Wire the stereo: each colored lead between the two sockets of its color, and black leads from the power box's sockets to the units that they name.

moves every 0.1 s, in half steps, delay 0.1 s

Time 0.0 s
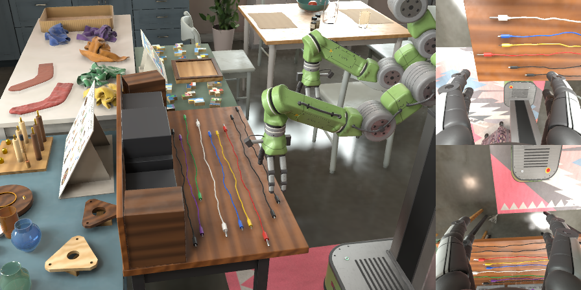C531 R597705670500600500515500401126t518426647i518574647m482574647r482426647e670670663 L551705550500600500485500599126t518574647i518426647m482426647r482574647e625663558

R503502501 L502502499
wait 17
R499504498 L502502499500494500500t500499500i500501500m500501500r500499500
R488504493t500506500i500494500m500494500r500506500 L508502487500466500500t500494500i500506500m500506500r500494500
R477506487t500512500i500489500m500489500r500511500e477488501 L516502474500434500500t500488500i500512500m500512500r500488500
R467506484t500511500i500489500m500489500r500511500e469484501 L524504460500418500500t500489500i500511500m500511500r500488500
R463506481t500509499i500490499m500490499r500510499e464484500 L527506450500416500500t500491500i500511500m500511500r500489500
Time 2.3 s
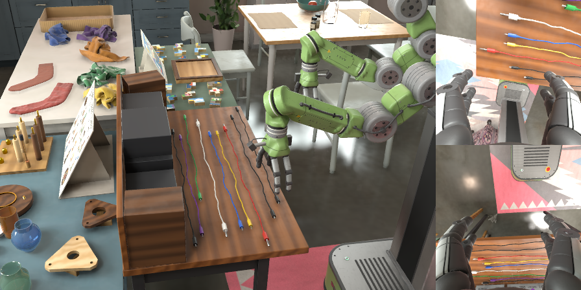C531 R595705669500600500515500401118t518433647i518567647m482567647r482433647e667669663 L553705547500600500461500592118t518567647i518433647m482433647r482567647e627664557

R463506481t500506500i500489500m500489500r500511500e463484499 L529508447500416500500t500494500i500511500m500511500r500489500
R462504482t500505500i500489500m500489500r500511500e463488499 L529506447500416500500t500495500i500511500m500511500r500489500e505504487
R462506482t500505500i500488500m500488500r500512500e460490498 L529506447500416500500t500495500i500511500m500511500r500489500
R462506482t500507500i500489498m500489498r500511498e459494496 L529506447500416500500t500493500i500511497m500511497r500489497e504502485
R462506482t500508500i500489493m500489493r500511493 L531508445500416500500t500492500i500511493m500511493r500489492e514504478
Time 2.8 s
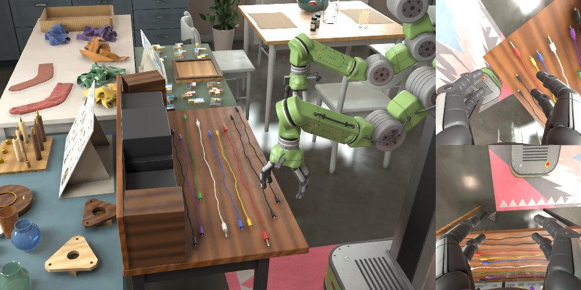C531 R584706664501600500515500401089t518445647i518550647m482550647r482450647e658667663 L560706533500600500407499537089t518555647i518450647m482450647r482550647e631668551

R462504482t500508500i500488487m500488487r500512487 L531506445500416500500t500491500i500512487m500512487r500488487
R463506484t500509497i500488486m500488486r500512486 L530508448499418498500t500491497i500512487m500512487r500488487
R462506482t500509493i500489491m500489491r500511491 L530508448499418498500t500491493i500511491m500511491r500489492
R462506482t500509490i500490496m500490496r500510496 L529506447500416500500t500492489i500510496m500510496r500490496
R462506482t500511487i500490499m500490499r500510499 L529506447500416500500t500489487i500509499m500509499r500491499
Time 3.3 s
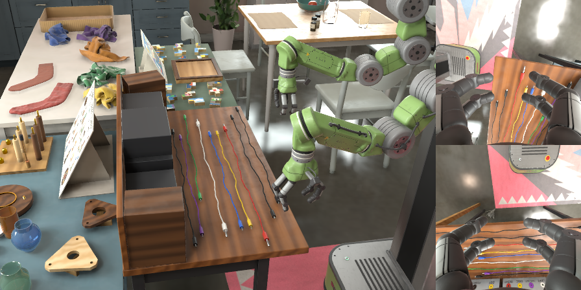C531 R573708659501600500515500401055t518459644i518530632m482530632r482470632e647666662 L567708519500600500408500461055t518541644i518470632m482470632r482530632e636670545

R462506482t500510491i500495500m500495500r500505500 L529506447500416500500t500490491i500506500m500506500
R462506482t500508495i500495500m500495500r500505500 L529508447500416500500t500492495i500505500m500505500r500495500
R463506484t500506499i500496500m500496500r500504500 L530508448499416498500t500494499i500504500m500504500r500496500
R461504485t500505500 L529506449499416498500t500495500
R463506484t500506500 L525506452500418500500t500494500
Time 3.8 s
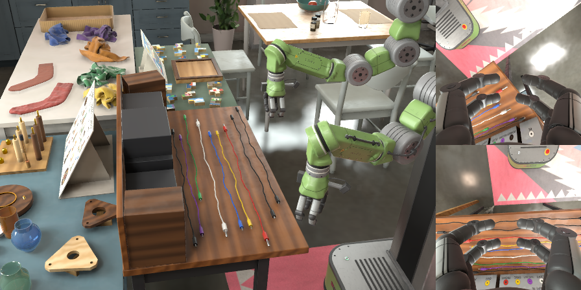C531 R561709654501600500515500401030t518474631i518520631m482520631r482480631e634665660 L576709503500600500470500405029t518526631i518480631m482480631r482519631e640671538

R468504485t500503499i500498499m500498499r500502499 L523506458500426500500t500497499i500502499m500502499r500498499
R480504492t500506498i500493497m500493497r500507497 L515504476500452500500t500494497i500508496m500508496r500493496
Rt500504500i500499500m500499500r500501500 L508500490500480500500t500496500i500501500m500501500r500500499
Rt500503499i500496499m500496499r500504499 Lt500497500i500504499m500504499r500497499
Rt500501501i500503502m500503502r500497502 Lt500500501i500496502m500496502r500503502
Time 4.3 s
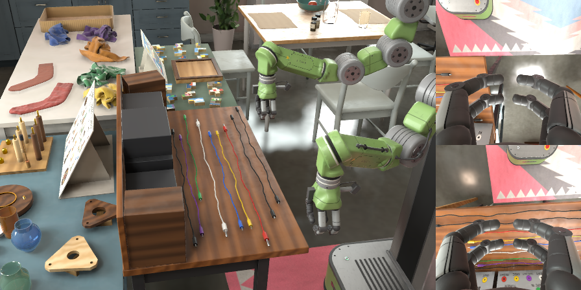C531 R554710652500600500515500401018t518481630i518515629m482515629r482485629e630664659 L579710495500600501514501401017t518519629i518486629m482486629r482515628e642671536

Ri500503501m500503501r500497501
hold
hold
hold
L501502502
L502502503
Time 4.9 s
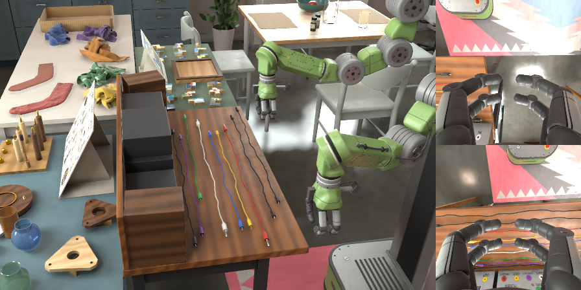C531 R555710652500600500515500401020t518482631i518518631m482518631r482482631e630664659 L579710495500600500514500401021t518518630i518482631m482482631r482518630e642671535

R502502503
hold
hold
hold
R503502501 B502499500
B507495500
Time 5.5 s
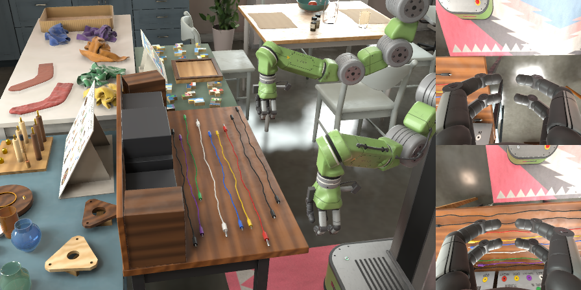C531 R555710652500600500515500401020t518482631i518518631m482518631r482482631e630664659 L579710495500600500514500401021t518518630i518482631m482482631r482518630e642671536

B515490501
B523485502
B530481502
L493506504499498498500 B537476502
L497504502 B543473503
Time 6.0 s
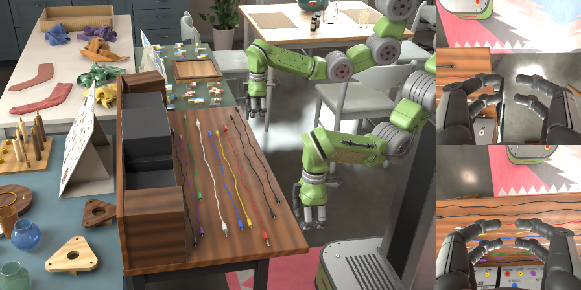C531 R543710657500600500515500401020t518482631i518518631m482518631r482482631e620664663 L568709500500600501515501401021t518519630i518482631m482482631r482518630e632670540

B546470503
B549468503
B550467503
B552467503
B551468503
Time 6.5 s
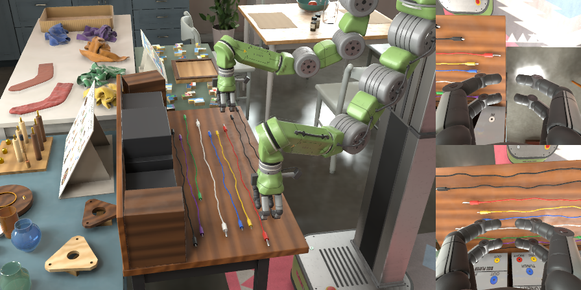C531 R514710668500600500516500401020t518482631i518518631m482518631r482482631e592664675 L541710511500600500517500401021t518519630i518482631m482482631r482518630e605671551

B549469503
B544471503
B540474503
B535477502
B528481502
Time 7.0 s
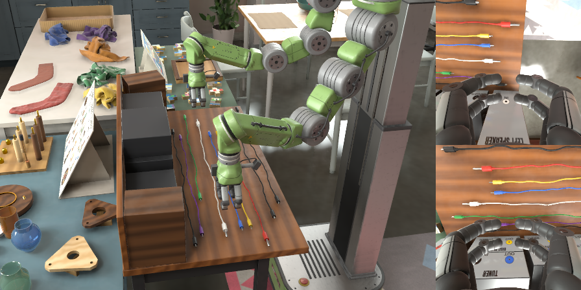C531 R487710678500600500517500402020t518482631i518518631m482518631r482482631e565664686 L515710522500600500518500402021t518518630i518482631m482482631r482518630e579671563

B521486501
B513492501
hold
hold
hold
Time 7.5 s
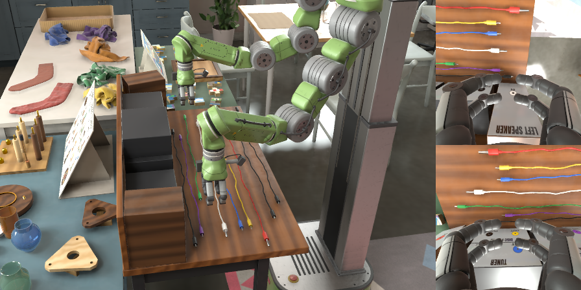C531 R478710681500600500518500402020t518482631i518518631m482518631r482482631e554664690 L507710525500600500518500402021t518518630i518482631m482482631r482518630e569671567

hold
hold
R495506503
hold
hold
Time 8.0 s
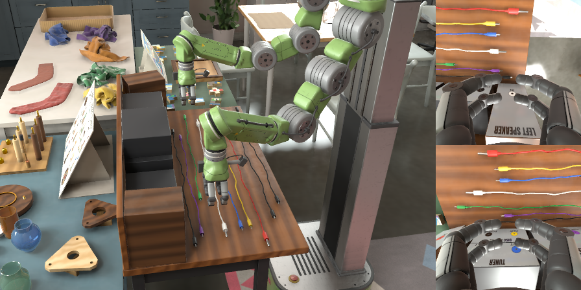C531 R478710680500600500518500402020t518482631i518518631m482518631r482482631e554664690 L508710525500600500518500402021t518518630i518482631m482482631r482518630e569671567

hold
hold
R503504501 L503504501
R501518502e494510499 L501518502e493510497
R499536503e494528499 L498534501e493528497
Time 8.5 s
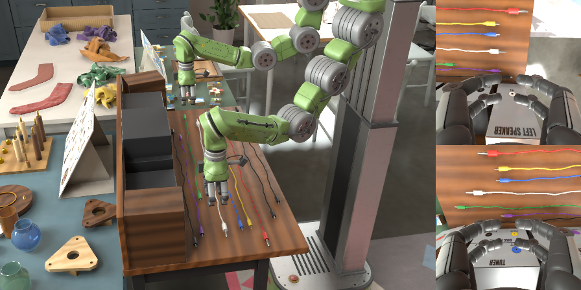C531 R478710680500600500518500402020t518482631i518518631m482518631r482482631e554664690 L508710525500600500518500402021t518518630i518482631m482482631r482518630e569671567

R501550502e494540499 L498550501e496540498
R500556500e497544499 L498556501e497542499
R501552502e497542499 L501552502e497542499
R503544501e496540501 L503544501e496540498
R503540501e494538499 L503542501e496538498
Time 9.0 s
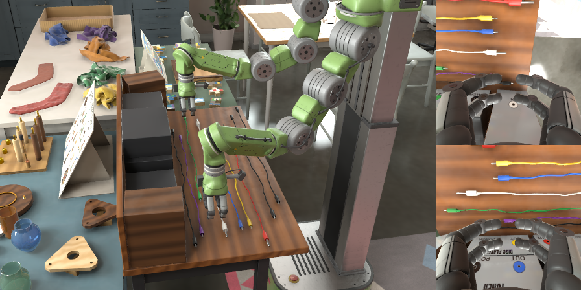C531 R478724680500600500518500402020t518482631i518518631m482518631r482482631e554678690 L508724525500600500518500402021t518519630i518482631m482482631r482518630e569684567

R503540501e494536499 L503540501e496536498
R501538502e494532499 L501536502e495536496
R501526502e494524499 L501524502e492528496
hold
hold
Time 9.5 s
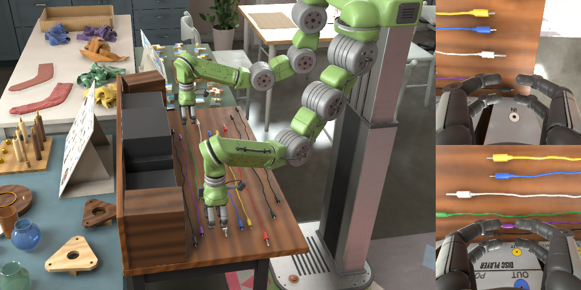C531 R478732680500600500518500402020t518482631i518518631m482518631r482482631e554686690 L508732525500600500518500402021t518518630i518482631m482482631r482518630e569692567

L501500502
hold
R501502502
R496506498 L496504505499500503500
R486512490 L488510515499500506500
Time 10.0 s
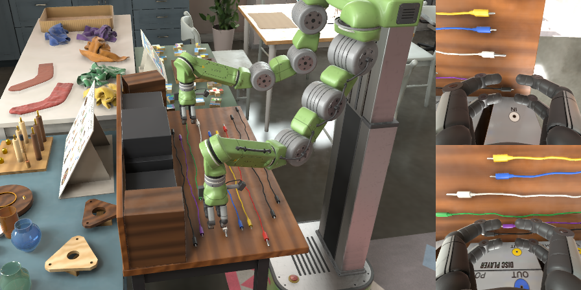C531 R478731680500600500518500402020t518482631i518518631m482518631r482482631e554686690 L508731525500600500518500402021t518519630i518482631m482482631r482518630e569692567

R477520484 L472514523498500508500
R470528484 L449516525497500509500
R471540486 L435522522497500509500
R481548489 L435534518498500511500
R492552496 L448550513500500510500
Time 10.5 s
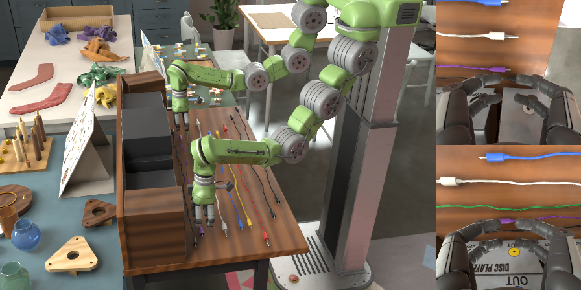C531 R471739676501600500518500402020t518482631i518518631m482518631r482482631e548686688 L496736530493600498518500402021t518519630i518482631m482482631r482518630e566692569

R499552498 L472566509498500508500
R502550499 L493570504
R503546501 L501560502
R501536502 L502542499
R501522502 L503522501
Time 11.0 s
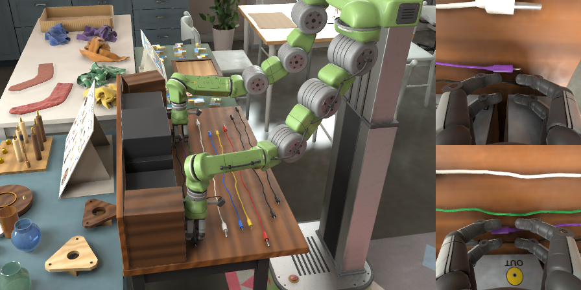C531 R471752676500600500518500402020t518482631i518518631m482518631r482482631e547689688 L490751531489599498518500402021t518519630i518482631m482482631r482518630e565691571

R503510501 L504510502500500500500
R507506503500498500500t500499500 L507508503501500494500
R509506503 L512508504502500489500t500500501
R512506504 L518508505503500486500
R514506503 L521506505503500486500
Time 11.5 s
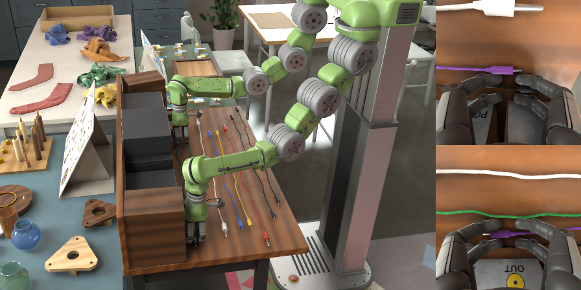C531 R472753676500600500519500402020t518482630i518518630m482518630r482482630e548690688 L492753532495600499518500402019t518518630i518482630m482482631r482518630e563689570

R514506503 L523506506502500489500
R514506503i500501501m500501501r500499501 L526506507
R515506504 L529506507501500497500t500501501i500499501
R515506504 L529506507
R514506503t500499501 L526506507r500501500
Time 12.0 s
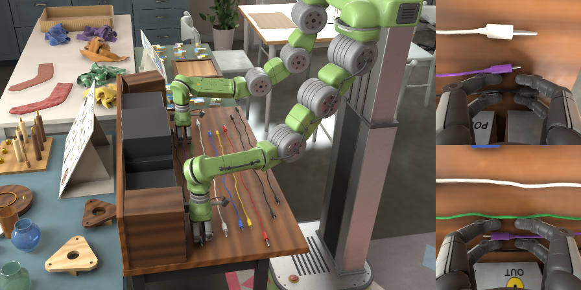C531 R474753677500600500519500402020t518482630i518518630m482518630r482482630e550691688 L497753533500600500518500402020t518518630i518482630m482482630r482518630e564691571

R514506503 L525506505t500501501i500499501
R514506503 L522506504
R512502504m500501501r500499501 L518500505
R509490503 L511490502
R506478501 L506480501t500501501i500499501
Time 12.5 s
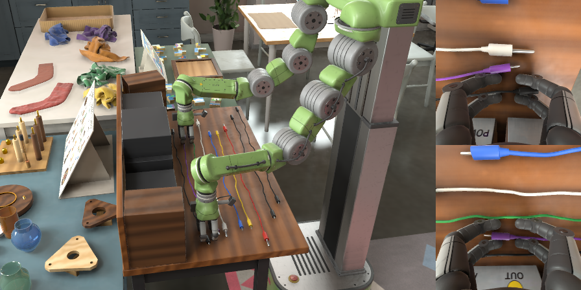C531 R477753677500600500519500402021t518481631i518518631m482518631r482482631e553692689 L502753534500600500518500402021t518519631i518482631m482482631r482518630e569694572

R501468502 L501472502t500500499
R502466503500502500500t500501499m500500499r500500499 L501470502i500500499
R502466503500504500500 L503470501
R502466503500512500500 L503472501500494500500
R502466503500524500500 L503476501500482500500
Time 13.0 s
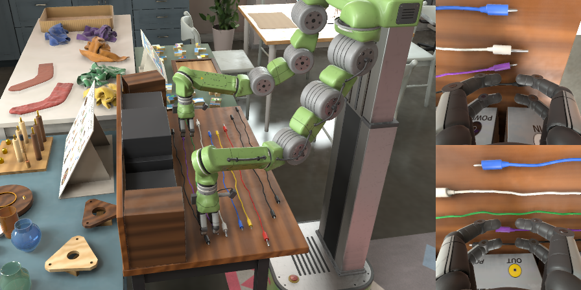C531 R477744677500600500516500401021t518482630i518518631m482519631r482481631e553691689 L502745534500600500519500402021t518519630i518481630m482482631r482518630e569694572

R502468503500534500500 L501480502500472500500
R502468506500538500500 L501482502502466499500
R504470509499538498500 L503482501502462499500
R506472515499538498500 L503482501500462500500
R507478522500538500500 L504482502500462500500
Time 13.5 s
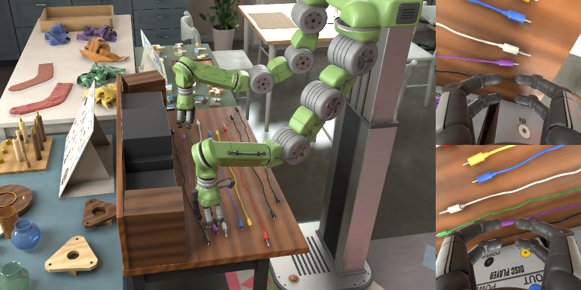C531 R477735679500600500484500401021t518482630i518518631m482519630r482481630e553689689 L502739534500600500546500411021t518519630i518481630m482482631r482518630e568694572

R510486529500538500500 L503480505500462500500
R512492533500538500500 L505482504500462500500
R514498534500538500500 L507484503500462500500
R511500534500538500500 L509484503500462500500
R511502534502538499500 L513488505500462500500
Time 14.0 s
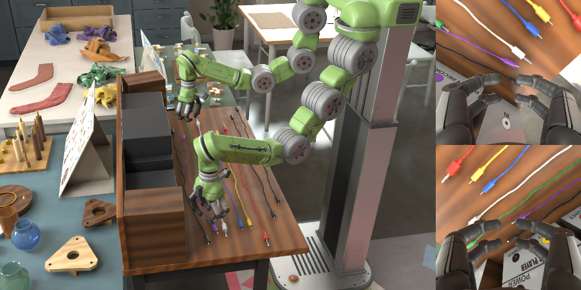C531 R480731688499600500447499415021t518482630i518518631m482519630r482481630e555690692 L504733534500600500577500436021t518519630i518481630m482482631r482518630e568694572

R511502534502538499500 L516492506500462500500
R512502533500536500500 L519496507500462500500
R512502535500536500500 L519496507500462500500
R512502535500538500500 L520500508501462497500
R511502534500538500500 L520500508502462499500
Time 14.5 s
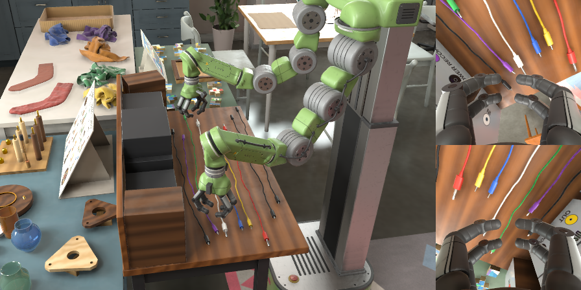C531 R483731696500600500423500436021t518482630i518518631m482519630r482481630e557691695 L508731536499600500593500464021t518519630i518481630m482482631r482518630e571696573

R511502531500536500500 L520502508500464500500
R512502533500536500500 L518502505500464500500
R512502533500538500500 L519504507500462500500
R511502534500538500500 L520504508500462500500
R511502534500536500500 L519502507500464500500
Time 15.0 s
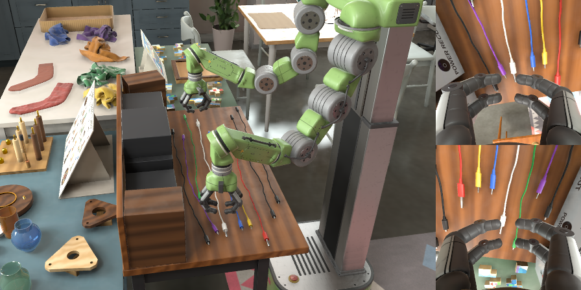C531 R486731704500600500406500466021t518482630i518518631m482519630r482481630e559693698 L513731538500600500600500498021t518519630i518481630m482482631r482518630e575698575

R509502528500530500500 L515502504500470500500
R506502515500516500500 L509504503500482500500
R503502505502506499500
hold
Le494484499
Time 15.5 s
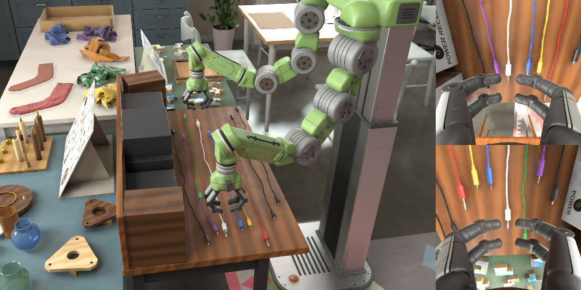C531 R487731709500600500401500484021t518482630i518518631m482519630r482481630e560694700 L516731539500600500599500517021t518519630i518481630m482482631r482518630e578698576

hold
R501502502 L501502502500500500500
hold
hold
hold
hold
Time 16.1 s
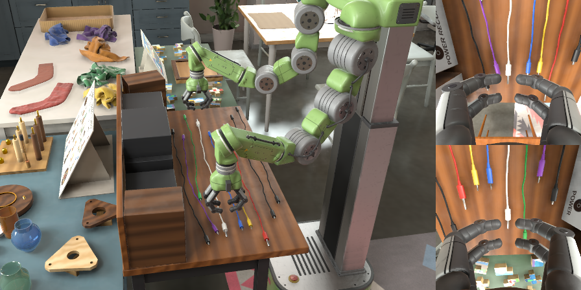C531 R487731709500600500401500484021t518482630i518519631m482519630r482481630e560694699 L516731539500600500599500517021t518519630i518481630m482482631r482518630e578697576

L501504497
hold
hold
hold
R503520491t500498500i500501499m500501500r500499500 L501520512
R505540482 L502538521e509508513
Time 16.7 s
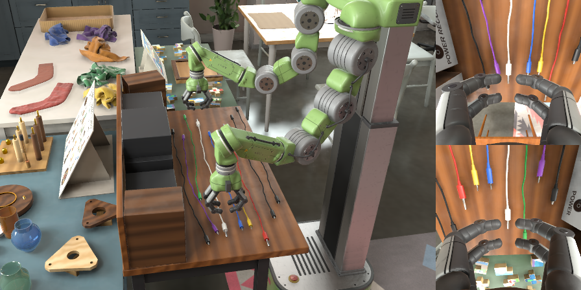C531 R488732708500600500401500484021t518482630i518519631m482519630r482481630e561694699 L516732539500600500599500517021t518519630i518481630m482482631r482518630e578698577

R508556476 L502548525e514510517
R508562476i500501500 L502550525500502500500
R508566480 L503554522
R505564487 L501552516
R502554492 L501550509
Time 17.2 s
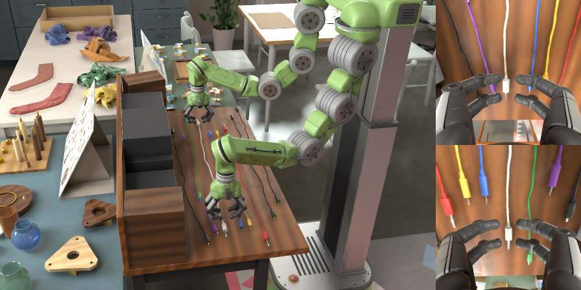C531 R489748703501600500401501484024t518480630i518520630m482519630r482481630e564701697 L516745545501600500599499516021t518519630i518481630m482482631r482518630e582702581

R502540496498500501500 L502544503
R502522499 L507530503
L509514503
Rm500501501 L508506502
Rt500500501i500500501r500499501
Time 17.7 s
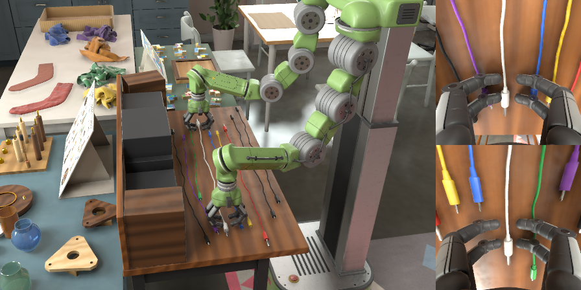C531 R489753702500600500401500484024t518480630i518520630m482519630r482481630e565702697 L517751546500600500599500516021t518519630i518481630m482481631r482518630e584703582

hold
Lm500501500
Rm500501501
Ri500501501
hold
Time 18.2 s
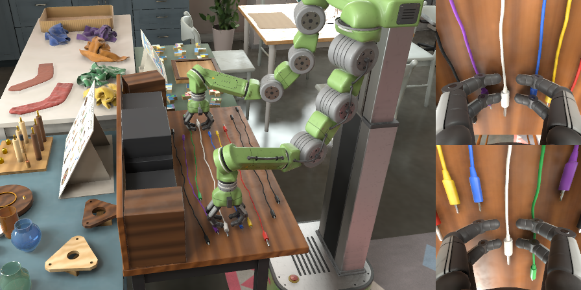C531 R489753702500600500401500484023t518480631i518519630m482519630r482481630e565702697 L517751546500600500599500516021t518519630i518481630m482481631r482518630e584703582

Rm500502501
Lt500497500i500502500m500503500r500498500
Rr500498501 Lt500495500i500505500m500505500r500495500
hold
Lt500501500i500501500m500501500r500499500
Lt500499499i500504498m500504498r500496498
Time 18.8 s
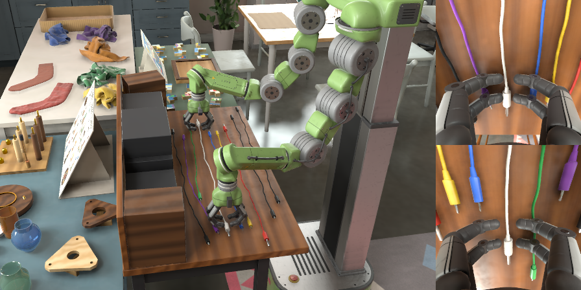C531 R489753702500600500401500484023t518480631i518520631m482520630r482480630e565702697 L517751546500600500599500516013t518514630i518485630m482485630r482515630e584703582

hold
Lt500497499i500504498m500504499r500496498
Lt500497499i500504499m500504499r500496498
Lt500497499i500504499m500505499r500495498
Lt500497499i500504499m500506498r500493498
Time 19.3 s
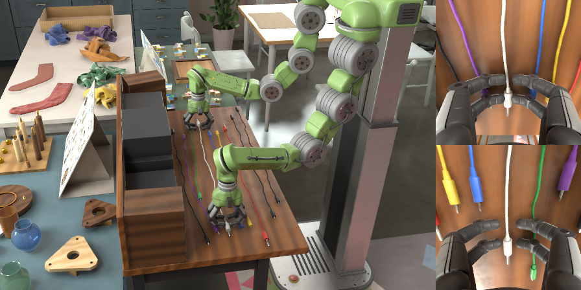C531 R489753702500600500401500484023t518480631i518520631m482520630r482480630e565702697 L517751546500600500599500516007t518512629i518490628m482487629r482513629e584703582

Ri500502501r500498502 Lt500497499i500503499m500507497r500492497
Lt500502502i500495503m500500501r500500501
Rm500502502 L501506502m500500502r500500501
L497506514
L493506529r500500501
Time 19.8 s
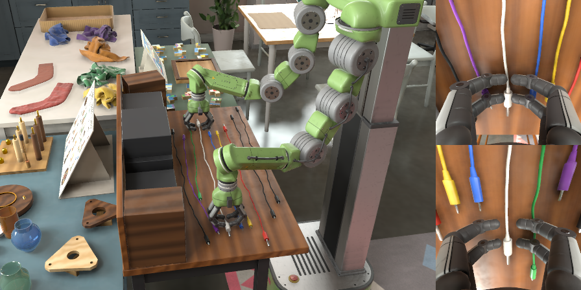C531 R489753702500600500401500484024t518480631i518520631m482520631r482480631e565702697 L517751546500600500599500516006t518511630i518489630m482487630r482513630e584703582

L490504536
Rm500502501 L491502533
L495502521
hold
Ri500501500r500498501 Lm500501500r500499500
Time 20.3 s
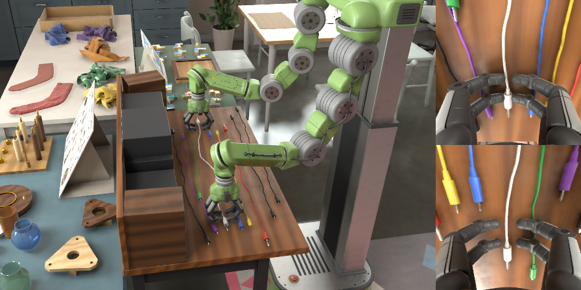C531 R489753702500600500401500484024t518480631i518520631m482520631r482480631e565702697 L515752553500600500599500516009t518512630i518487630m482487631r482513631e584704585

hold
hold
Ri500500501 L500504500t500503500i500497500m500499499r500502499
L500506500t500506500i500494500m500495499r500505499
L500510500i500495500m500494499r500506499
L500512500m500496500r500504500
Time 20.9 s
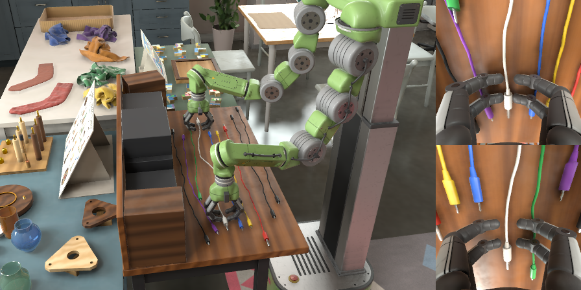C531 R489753702500600500401500484024t518480631i518521631m482520631r482480631e565702697 L515752553500600500599500516017t518517630i518484630m482484630r482516630e584704584

Ri500499500r500499501 L501510502r500501500
hold
Lt500500501r500500501
Li500499501r500500501
hold
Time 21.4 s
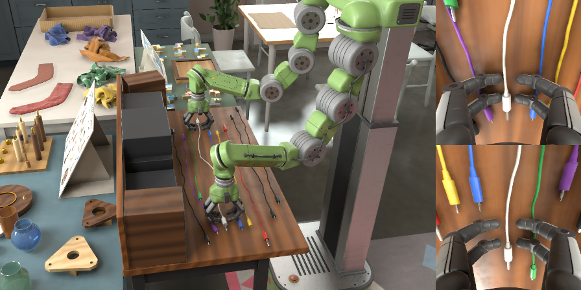C531 R489753702500600500401500484024t518480631i518520631m482520631r482480631e565702697 L515753553500600500599500516020t518518630i518482630m482482630r482518630e584704585

R503504501 Lm500500501
R503494501t500500499 Li500499501
R502482503
R499484513m500499500r500500499 Li500498501
R497496521m500499499r500501499 Lm500499501r500500501
R498512518t500500501
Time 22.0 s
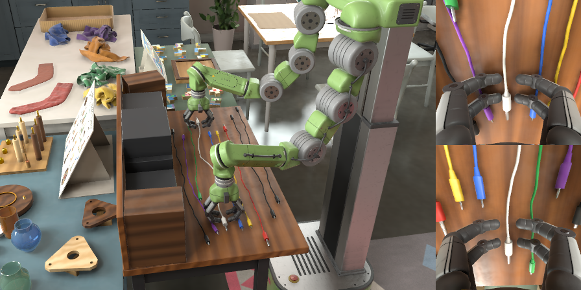C531 R489750704500600500401500484023t518480630i518520631m482521632r482479631e564701698 L515753553500600500599500516020t518518630i518482630m482482630r482518630e584704585

R498522508m500499499
R501518502
hold
hold
hold
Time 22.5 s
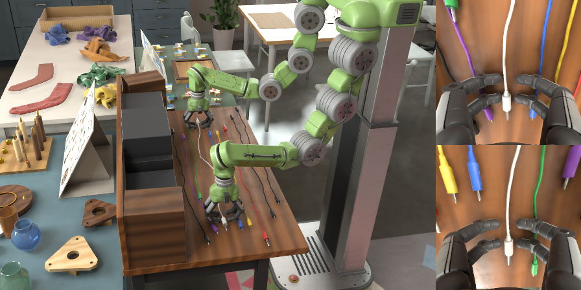C531 R489753706500600500401500484023t518480631i518519631m482520630r482480631e564702698 L515753553500600500599500516020t518518631i518482630m482482630r482518631e584704585

Ri500501500
hold
hold
Lt500501501
R500504500 Lm500498501
R499504498t500499500 Li500499501
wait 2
Lr500501501
hold
Rt500503500i500497500m500497500r500503500 Lt500498501i500502501m500502501r500497501
R502504499500498500500t500505500i500495500m500495500r500505500 L503506501500502500500t500495500i500505500m500505500r500495500
R500504500500496500500 L503504501500504500500r500495500
